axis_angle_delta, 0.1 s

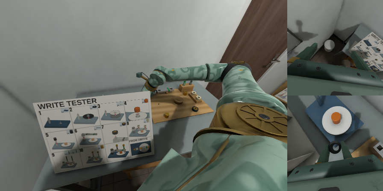R 465 -334 100, 45 28 -85, 52 -85 0, 35. L 320 391 409, 68 -9 -73, -8 -100 5, 110. Base. Head -43 41. Camera 120 -57 504, 56 -52 -65, -68 -73 0

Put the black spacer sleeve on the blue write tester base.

right position: 4.4 2.7 1.5; rotation: -0.06 -0.09 0.99 1.4; gripper: 3.0
left position: 0.0 0.0 0.0
base: 0.0 0.0 0.0
